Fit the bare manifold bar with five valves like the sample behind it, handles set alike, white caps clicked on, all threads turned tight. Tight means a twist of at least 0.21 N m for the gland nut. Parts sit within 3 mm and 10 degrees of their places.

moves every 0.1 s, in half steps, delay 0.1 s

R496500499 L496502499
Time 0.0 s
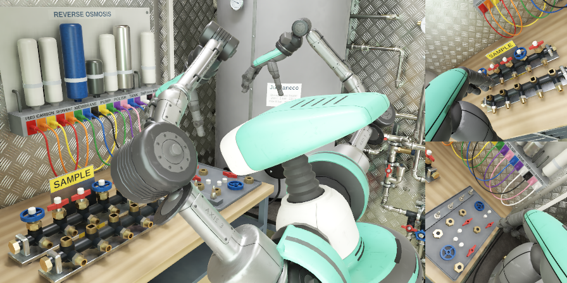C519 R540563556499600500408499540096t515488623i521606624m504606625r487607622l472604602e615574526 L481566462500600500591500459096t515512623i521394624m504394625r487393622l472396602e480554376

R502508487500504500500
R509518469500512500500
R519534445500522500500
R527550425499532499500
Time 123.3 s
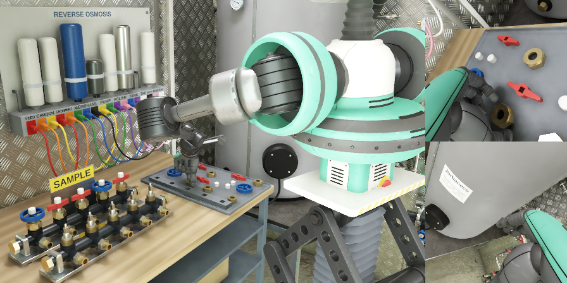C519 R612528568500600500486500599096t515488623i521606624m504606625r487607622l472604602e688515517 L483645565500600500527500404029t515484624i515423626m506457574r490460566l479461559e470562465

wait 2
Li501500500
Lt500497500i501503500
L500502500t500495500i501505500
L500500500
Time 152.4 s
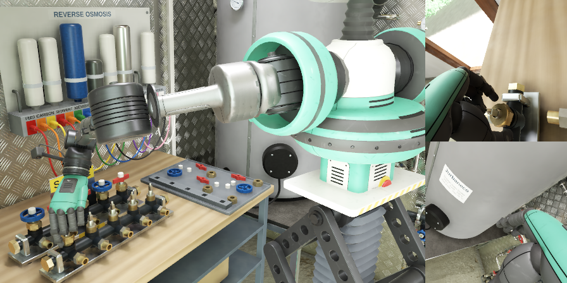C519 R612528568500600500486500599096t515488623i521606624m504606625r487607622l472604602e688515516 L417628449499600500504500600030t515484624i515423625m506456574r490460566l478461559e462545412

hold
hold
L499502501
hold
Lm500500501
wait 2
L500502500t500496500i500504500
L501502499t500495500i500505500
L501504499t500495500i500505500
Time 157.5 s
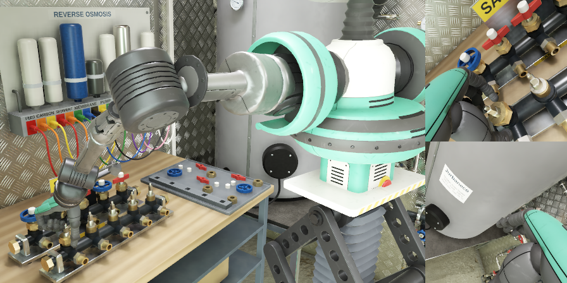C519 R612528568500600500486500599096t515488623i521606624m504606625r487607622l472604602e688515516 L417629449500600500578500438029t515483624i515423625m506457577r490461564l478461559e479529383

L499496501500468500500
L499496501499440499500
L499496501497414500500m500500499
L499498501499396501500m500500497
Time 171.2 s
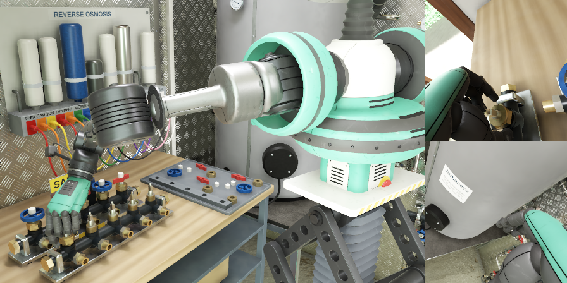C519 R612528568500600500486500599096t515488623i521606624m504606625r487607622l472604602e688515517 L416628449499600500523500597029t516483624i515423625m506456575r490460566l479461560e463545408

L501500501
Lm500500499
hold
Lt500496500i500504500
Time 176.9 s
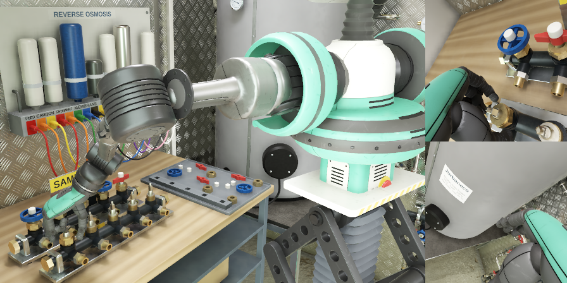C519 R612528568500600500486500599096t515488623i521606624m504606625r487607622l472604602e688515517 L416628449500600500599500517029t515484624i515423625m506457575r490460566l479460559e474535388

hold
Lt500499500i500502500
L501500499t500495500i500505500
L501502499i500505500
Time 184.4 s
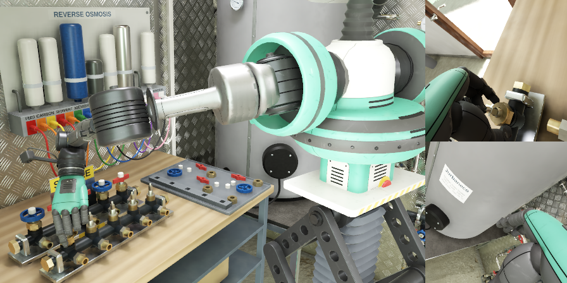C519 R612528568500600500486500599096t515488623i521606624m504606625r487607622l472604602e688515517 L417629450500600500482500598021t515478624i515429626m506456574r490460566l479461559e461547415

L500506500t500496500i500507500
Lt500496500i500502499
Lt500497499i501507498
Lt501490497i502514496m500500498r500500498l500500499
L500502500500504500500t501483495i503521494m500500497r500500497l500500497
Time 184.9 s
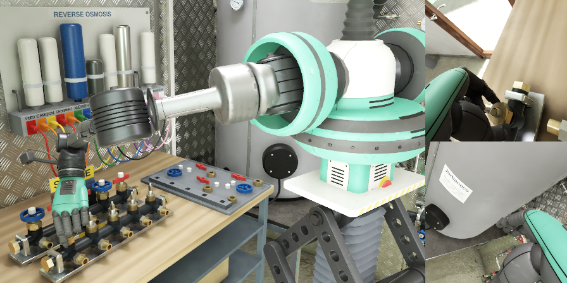C519 R612528568500600500486500599096t515488623i521606624m504606625r487607622l472604602e688515517 L417629449500600500482500598016t515475625i515432626m506456574r490460566l479461559e461547415

L500502500500528500500t501480495i503523493m500500497
L499502501500556500500m500500497r500500497l501500498
L499502501500584500500m500500497r500500497l501499498
L500502500500602500500m500500497l500499498
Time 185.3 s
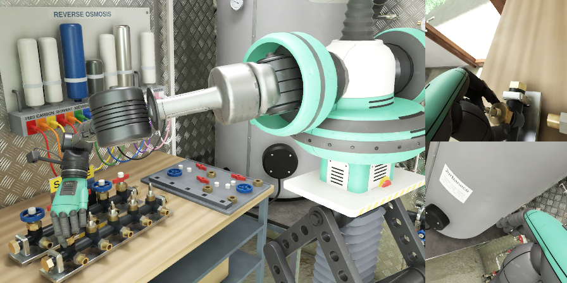C519 R612528568500600500486500599096t515488623i521606624m504606625r487607622l472604602e688515517 L417629449500600500501500600015t515474624i515434626m506456570r490460562l479460556e462547412

L500502500500612500500m500500497r500500497l500500498
L500504500500614500500m500500497l500500498
L500504500500614500500m500500497r500499497l500500498
L501504501500614500500
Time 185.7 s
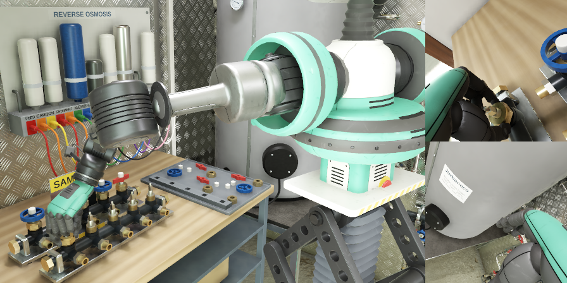C519 R612528568500600500486500599096t515488623i521606624m504606625r487607622l472604602e688515517 L417629449500600500568500574015t516475624i515434626m507456567r491460559l479460554e467542399

L501504501501614499500m500500497l500499498
L501504501501614499500m500499498r499499499e544466440
L501504501501612499500
L501504501501608499500
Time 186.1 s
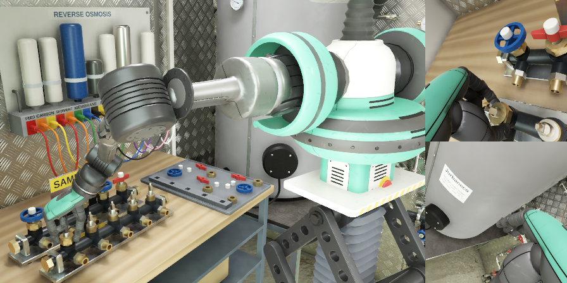C519 R612528568500600500486500599096t515488623i521606624m504606625r487607622l472604602e688515517 L417629449500600500600500504015t516474624i515434626m507456563r490459557l478459551e475534387

L503504500500590500500r500498499
L501502501501566501500
L500502500501538501500
hold
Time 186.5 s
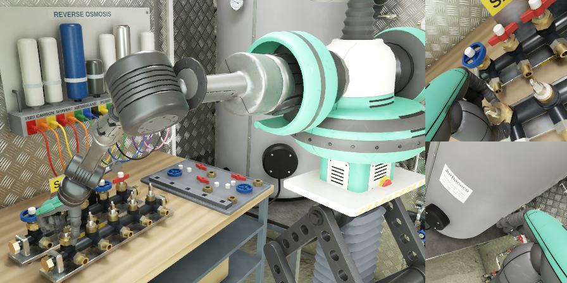C519 R612528568500600500486500599096t515488623i521606624m504606625r487607622l472604602e689515516 L417629450500600499583500445015t516474624i515434626m507455563r490457556l478459551e479530383

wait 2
Lt499486496i503517495
Lt500495499i501506499
Lt500501500i500499500
Lt500501500i500499500
Lt500502500i500499500
Lt500502500i500498500
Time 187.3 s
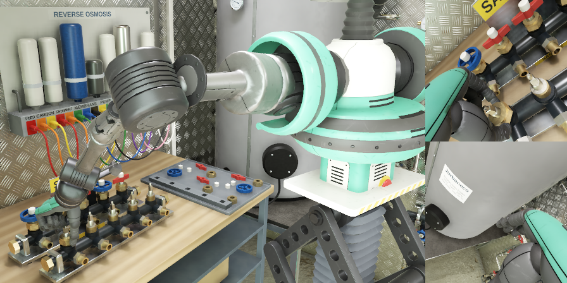C519 R612528568500600500486500599096t515488623i521606624m504606625r487607622l472604602e689515516 L417630450500600500580500439018t517476624i514432626m507455563r490457556l478459551e478529383

Lt499505500i500494499m500500502r500501501l500501501
Lt499508500i500490499m500499505r500501502l501502503
Lt499506500i500493500m500501507r500502506l500502505
Lm500502510r500501504
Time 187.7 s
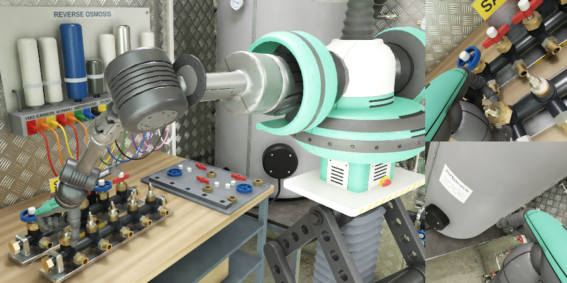C519 R612528568500600500486500599096t515488623i521606624m504606625r487607622l472604602e689515516 L417630449500600500580500439026t516481624i514425625m507455565r490458557l478460552e478529383

Lm499502508r500501506l500500502
Lm499500508r500501505l501500502
L501494501i501501500r500501503
L504476504m500499504r500500502l500500502
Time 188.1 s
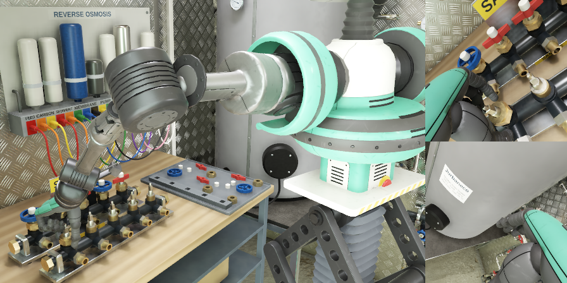C519 R612528568500600500486500599096t515488623i521606624m504606625r487607622l472604602e689515516 L417630449500600500580500439030t515484624i515422626m506457576r490460564l478461556e478529383

L507454510m500499501l500500502
L522432528500498500500m500499499
L541422553m500500497
L560434578500496500500m500500497l500500501
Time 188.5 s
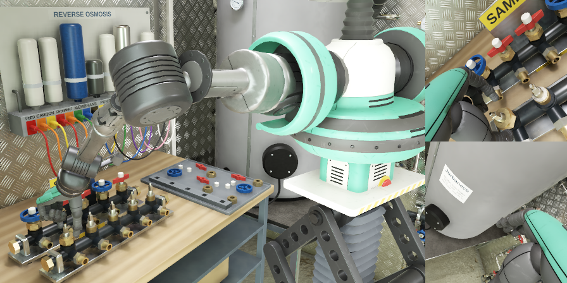C519 R612528568500600500486500599096t515488623i521606624m504606625r487607622l472604602e689515516 L419622452500600500580500440030t515484624i515422626m506456578r490460566l479461559e481526381

L574458592499496499500
L581480605499496499500m500501498
L583494610500496500500
L584500611500496500500
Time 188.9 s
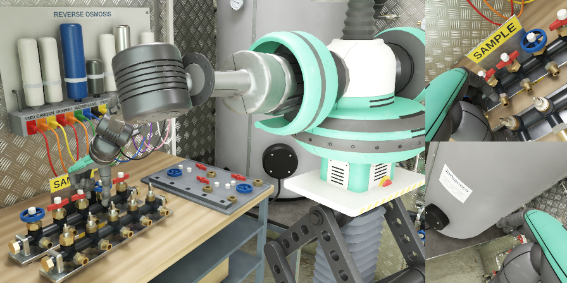C519 R612528568500600500486500599096t515488623i521606624m504606625r487607622l472604602e689515517 L433612470500600500581500442030t515484624i516423626m506456575r490460566l478461560e479527382

L585500610500496500500
L587500608500496500500
L587500608500494500500
L587504608
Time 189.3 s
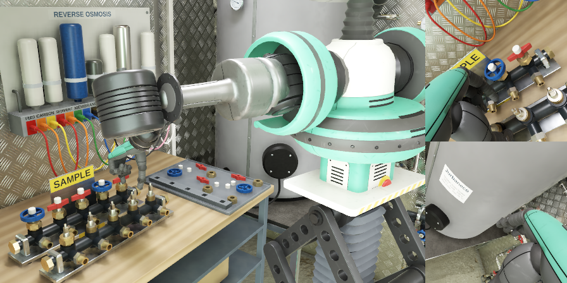C519 R612528568500600500486500599096t515488623i521606624m504606625r487607622l472604602e689515516 L450611492499600500583501445029t515484624i515423626m506457574r490460566l478461560e469538396

L585510610500496500500e464564626
L583524607500496500500e476562633
L581536605500496500500e492562637
L581548602500496500500e509564634
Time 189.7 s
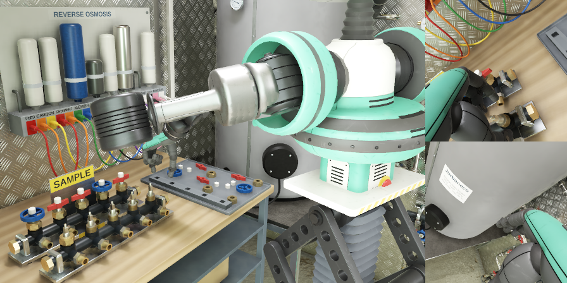C519 R612528568500600500486500599096t515488623i521606624m504606625r487607622l472604602e689515517 L467614514500600500585500448029t515484624i515423626m506457574r490460566l478461560e461551420

L581550602500496500500e523560632
L581552600500496500500e537556626
L580552598500496500500e549550621
L574546592501496501500e556542608
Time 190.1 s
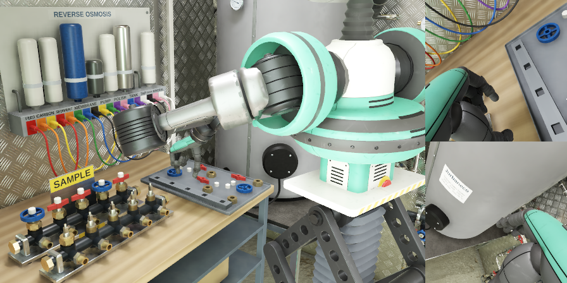C519 R612528568500600500486500599096t515488623i521606624m504606625r487607622l472604602e688515517 L483624535500600499587500451029t515484624i515423626m506457574r490460566l478461560e465564447

L564542583e556534591
L543540555e543524558
L521540527
L507526507
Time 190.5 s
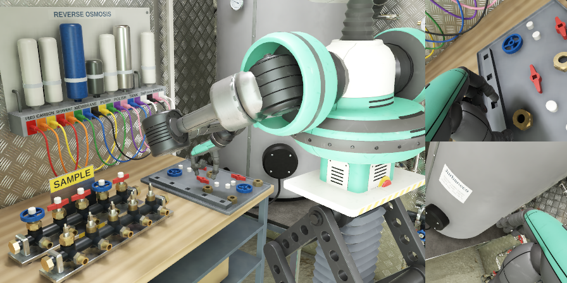C519 R612528568500600500486500599096t515488623i521606624m504606625r487607622l472604602e688515517 L496633551500600499588500452029t515484624i515423626m506457574r490460566l478461560e475571466

hold
hold
hold
L499500501500498500500
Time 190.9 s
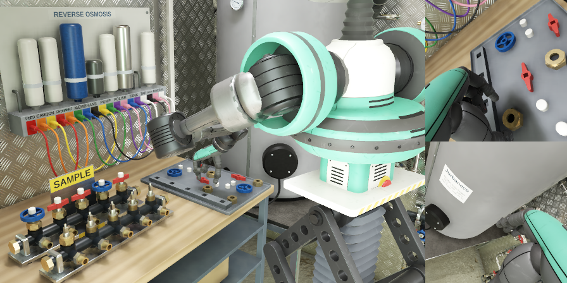C519 R612528568500600500486500599096t515488623i521606624m504606625r487607622l472604602e688515517 L497636552500600500588500452029t515484624i515423626m506457574r490460566l478461560e477572467

hold
L500508500
L501520499
L501532499
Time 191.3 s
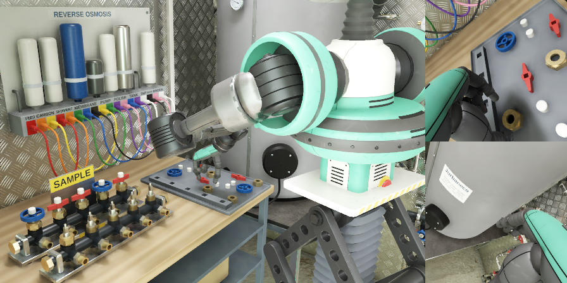C519 R612528568500600500486500599096t515488623i521606624m504606625r487607622l472604602e688515517 L497637552500600500588500453029t515484624i515423626m506457574r490460566l478461560e477572467

L501534499500498500500
L500532500
L500528500
L500520500
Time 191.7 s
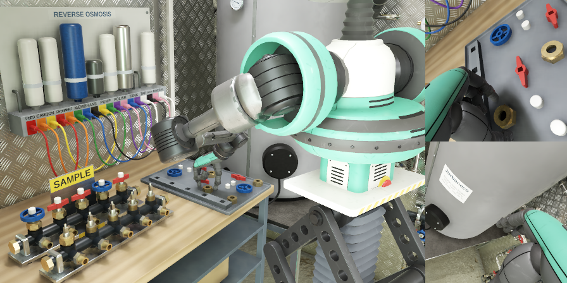C519 R612528568500600500486500599096t515488623i521606624m504606625r487607622l472604602e688515517 L497643552500600500589500454029t515484624i515423626m506457574r490460566l478461560e479575467

hold
hold
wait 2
L500502497t500495500i500506500
L500500497
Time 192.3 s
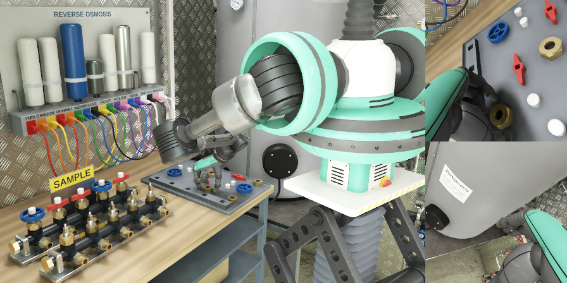C519 R612528568500600500486500599096t515488623i521606624m504606625r487607622l472604602e688515517 L497645553500600500589500454029t515484624i515423626m506457574r490460566l478461560e480576467

L500500500
L500500500t500496500i500507500
Lt500496500i500507500
Lt500496500i500507500
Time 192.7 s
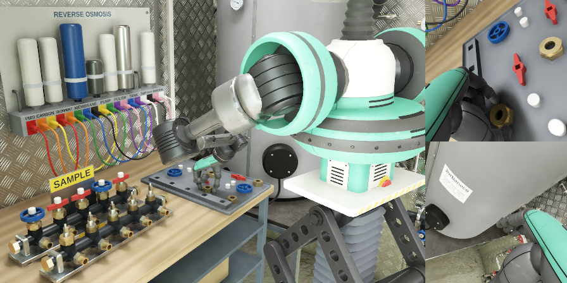C519 R612528568500600500486500599096t515488623i521606624m504606625r487607622l472604602e688515517 L497645552500600500589500454022t515479624i515428626m506457574r490460566l478461560e480576467

Lt499496500i500507499
Lt499498500i500505499
Lt500492498i501510497m500499498r500500498l501500499
L500498500t502487497i502514496m500500497r500500497l501500497
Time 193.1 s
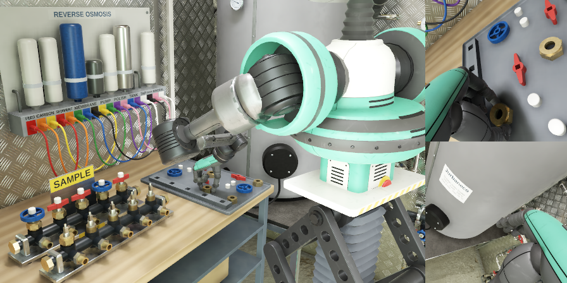C519 R612528568500600500486500599096t515488623i521606624m504606625r487607622l472604602e688515517 L497645552500600500589500454017t515477625i515432626m506457574r490460566l478461560e480576467

L497480497t502485496i502515496m500500497
L492458489t502484496i502515496m500500497r500500497l501500497e479480490
L472444466m500500497r500500497e459470464
L451442439t501485497m500500497r500500497l500500498e447466437
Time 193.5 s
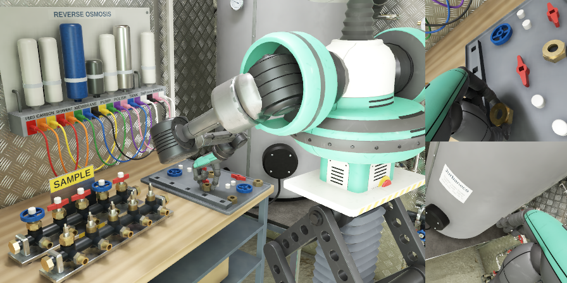C519 R612528568500600500486500599096t515488623i521606624m504606625r487607622l472604602e688515517 L497641552500600500589500454015t515476624i515434626m506457570r490460563l479461557e478574466

L434440419500498500500t501486497m500500497r500500497l500500498e441462415
L429436410e444456403
L426434408499498499500m500500497r500499497l500499498e451452396
L426434410499498499500e461446392
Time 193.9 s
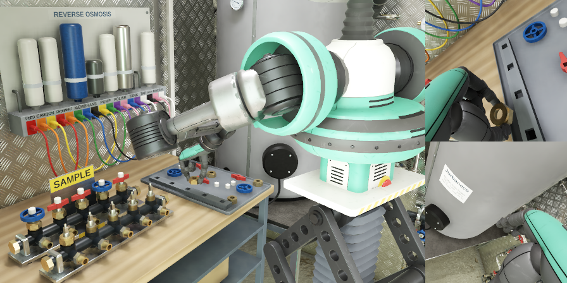C519 R612528568500600500486500599096t515488623i521606624m504606625r487607622l472604602e688515517 L485629537500600500589501454016t515476624i515434625m506457567r491460559l479461554e467567450

L426434410m500499497l500499498e471442388
L426436408500496500500r499499499e482438385
L423448405
L420462402
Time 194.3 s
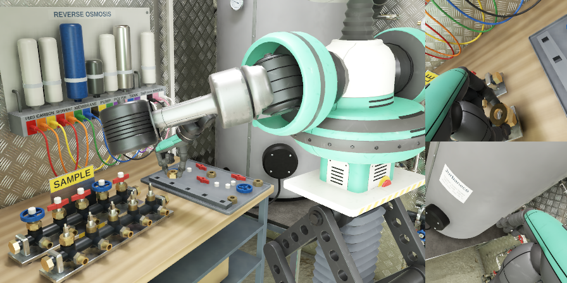C519 R612528568500600500486500599096t515488623i521606624m504606625r487607622l472604602e688515517 L470616518500600500590500456016t515476624i515434625m506456563r490459557l479460552e461555428

L417480396499498499500r500499499l500499499
L416492395
L415498396500496500500
L416500398
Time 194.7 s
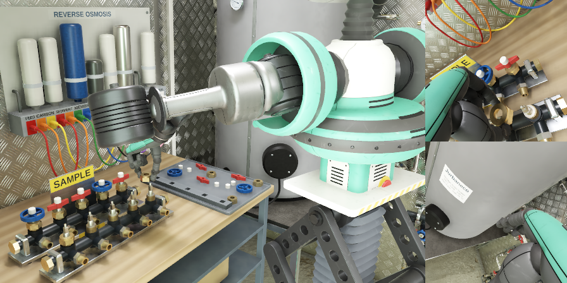C519 R612528568500600500486500599096t515488623i521606624m504606625r487607622l472604602e688515517 L456611500500600500590500457016t515476624i515434625m506456563r490458556l478459551e465543403

L416500395500496500500
L417500396
L423500405
L434502419500498500500e536476462
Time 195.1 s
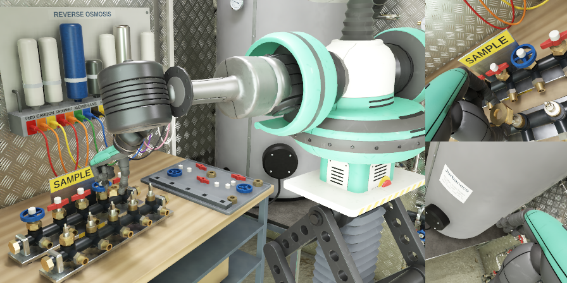C519 R612528568500600500486500599096t515488623i521606624m504606625r487607622l472604602e688515517 L436611476500600500591500459016t515476624i515434625m506456563r490458556l478459551e475531387

L455514446e520492478
L475524472e503500497
L492520489e497500503
hold
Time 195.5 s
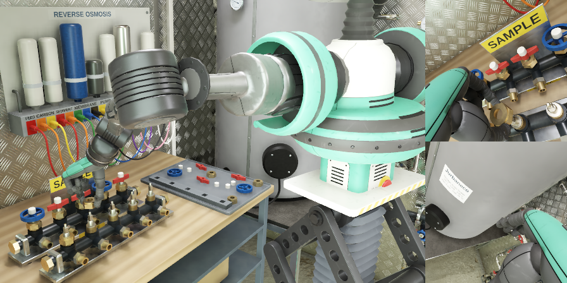C519 R612528568500600500486500599096t515488623i521606624m504606625r487607622l472604602e689515517 L426614464500600500591500459016t515476624i515434625m506456563r490458556l478459551e479528383

hold
L501500501
hold
L500504500
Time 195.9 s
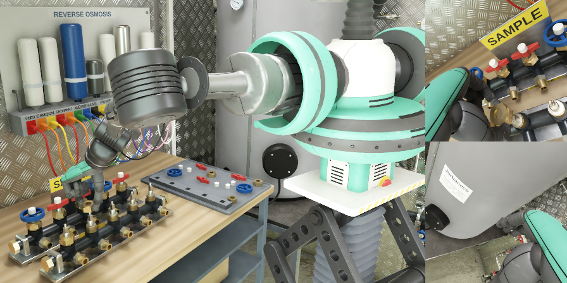C519 R612528568500600500486500599096t515488623i521606624m504606625r487607622l472604602e689515517 L426615464500600500591500460016t515476624i515434625m506456563r490458556l478459551e479528383

L500510500
L500520500
L500526500
L500532500
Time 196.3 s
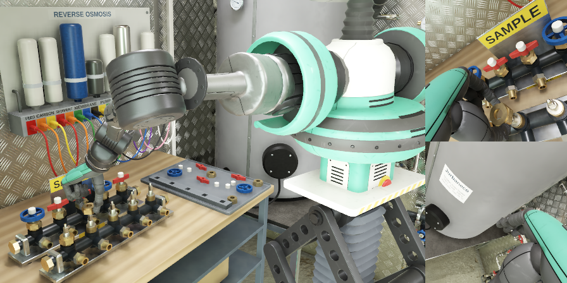C519 R612528568500600500486500599096t515488623i521606624m504606625r487607622l472604602e689515517 L426617464500600500591500460016t515476624i515434625m506456563r490458556l478459551e478529384

L500532500
L500530500
L500526500
L500522500
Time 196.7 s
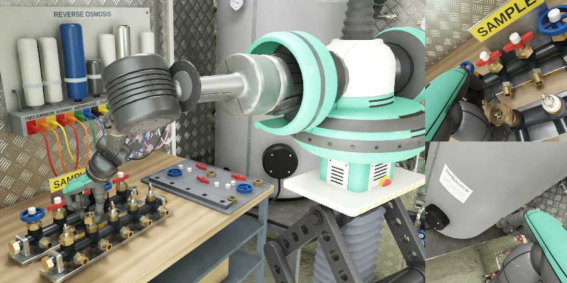C519 R612528568500600500486500599096t515488623i521606624m504606625r487607622l472604602e689515517 L426624464500600500591500460016t515476624i515434625m506456563r490458556l478459551e476531386

L500518500t502485496r500499500
L500514500
L500514500
hold
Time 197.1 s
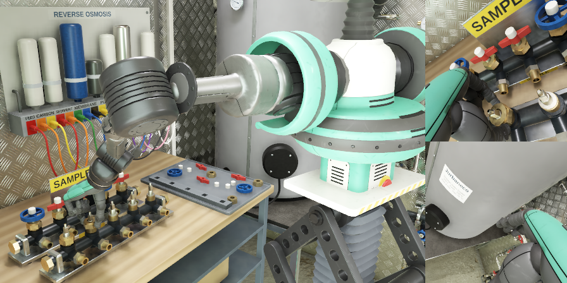C519 R612528568500600500486500599096t515488623i521606624m504606625r487607622l472604602e689515517 L426627464500600500591500460016t515476624i515434625m506456563r490457556l478459551e475532387

hold
hold
L500504500500528500500t502479495i503517495m500499500
L500504500500556500500t502478494i503518494
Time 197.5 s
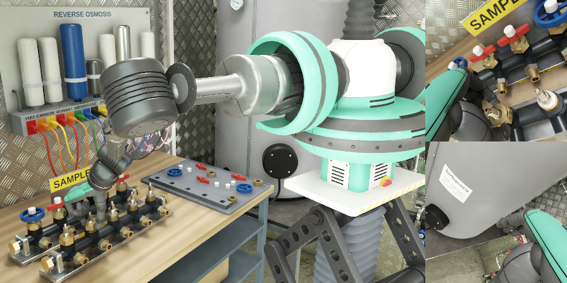C519 R612528568500600500486500599096t515488623i521606624m504606625r487607622l472604602e689515517 L426628464500600500591500459016t515476624i515435625m506456563r490457556l478459551e475533387

L500504500500566500500
L500502500500562500500i503519494
L500502500500554500500
L497502500500546500500
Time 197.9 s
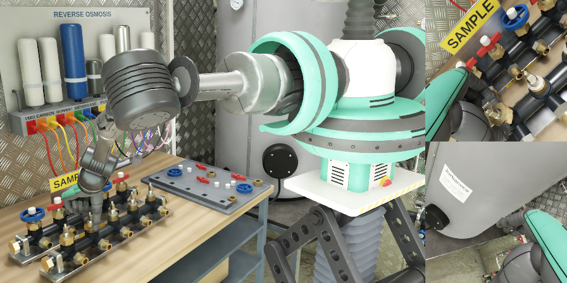C519 R612528568500600500486500599096t515488623i521606624m504606625r487607622l472604602e689515517 L427628464500600500565500424016t516476624i515435625m506455563r490457556l478459551e476530386

L497502500500540500500
L499502501500538500500
L500502500500540500500
L500504500500550500500
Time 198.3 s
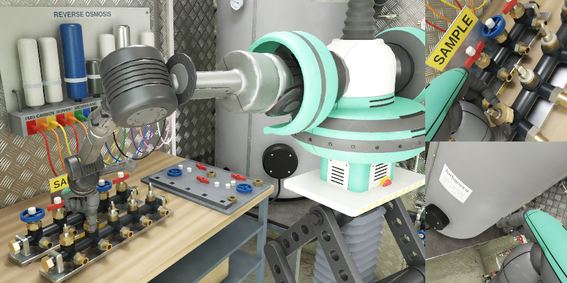C519 R612528568500600500486500599096t515488623i521606624m504606625r487607622l472604602e689515517 L427628464500600499542499409016t516476624i515435625m506455563r490457556l478459551e475529388

L500504500501560499500
L501502501501578499500
L501502501501600499500
L501502501500614500500
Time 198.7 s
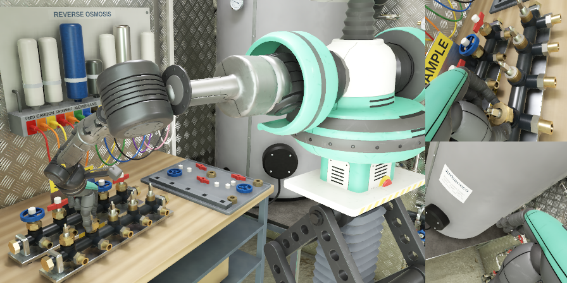C519 R612528568500600500486500599096t515488623i521606624m504606625r487607622l472604602e689515517 L427628464500600500497500400016t517475624i515434625m506455563r490457556l478459551e473534389

L501502501500620500500
L501502501500620500500t499480495
L500502500499620499500e463542593
L501502499499620499500
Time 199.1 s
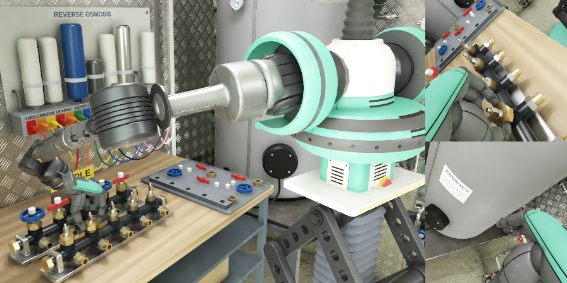C519 R612528568500600500486500599096t515488623i521606624m504606625r487607622l472604602e689515517 L427628464499600500425500434016t516475624i515434625m506455563r490457556l478459551e466543402

L499500499499620499500
L499502499499618499500
L499502499499618499500e491508565
L499502499499610501500
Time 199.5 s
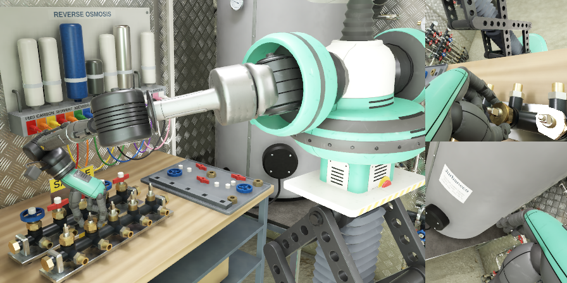C519 R612528568500600500486500599096t515488623i521606624m504606625r487607622l472604602e688515517 L427628464500600501400500509016t515475624i515434626m506455563r490457556l478459551e461549419

L499500499499594501500
L499502499499564499500
L497502500499532499500
Lt502480494
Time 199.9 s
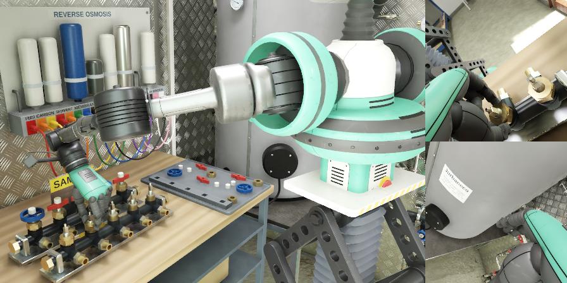C519 R612528568500600500486500599096t515488623i521606624m504606625r487607622l472604602e688515517 L427628464500600500421500561016t514475624i515434626m506455563r490457556l478459551e460549425

hold
Lt502481495
Lt501491498i502510498
Lt500501500i500500501
Li500499500
Lt500502500i500499499
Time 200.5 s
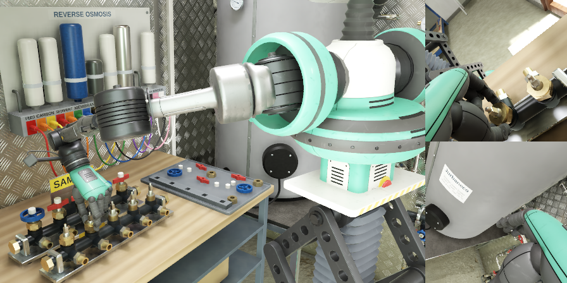C519 R612528568500600500486500599096t515488623i521606624m504606625r487607622l472604602e688515517 L427628464500600500422500563018t514476624i515432626m506455563r490457556l478459551e459549425

L500500500t500502500i500499499
Lt500503500i500498500
Lt500508500i500491500m500501504r500500503l501502502
Lt500506500i500492500m500500506r500502506l500502505
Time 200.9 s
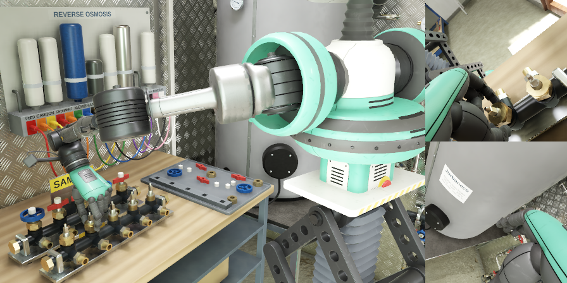C519 R612528568500600500486500599096t515488623i521606624m504606625r487607622l472604602e688515517 L427629464500600500422500563022t514479624i515429626m506455563r490457556l478459551e459549425

Lt501504500m500500506r500501504l500501504
Lm500500506r500503504l500500503
Lm500501505r500502504l500499503
Li500501500m500500503
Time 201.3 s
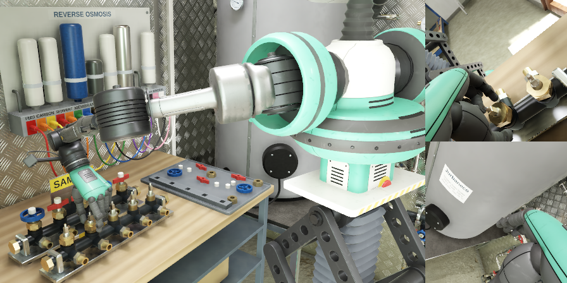C519 R612528568500600500486500599096t515488623i521606624m504606625r487607622l472604602e688515517 L427628464500600500422500563030t515484624i515422626m506455571r490460562l478460556e459549425

Lm500501502l500500502
Lr500499501
L500498500r500499501
Ll501500501
L500498500500480500500
L501498501500450500500
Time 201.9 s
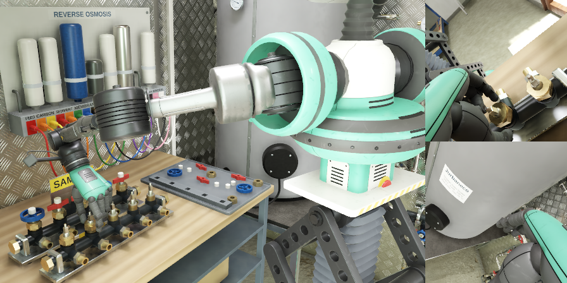C519 R612528568500600500486500599096t515488623i521606624m504606625r487607622l472604602e688515517 L427628464500600500422500562030t515484624i515423626m506457574r490460566l478460558e459549425

L501500501500416500500l500501501e503498483
L500500500500392500500
L499500499501380501500
L500500500501376501500
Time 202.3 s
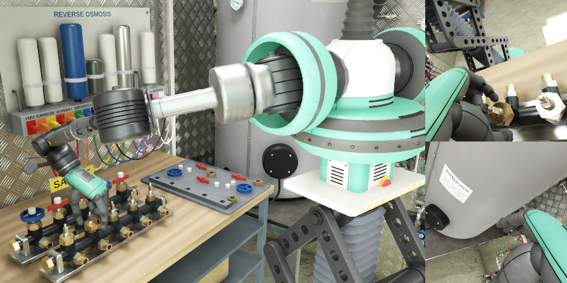C519 R612528568500600500486500599096t515488623i521606624m504606625r487607622l472604602e689515517 L427628464500600499401500516029t515484624i515423626m506457574r490459566l479461560e460549422

L500498500503376500500
L500498500503376500500
L499498499503374500500
L501500499503374500500
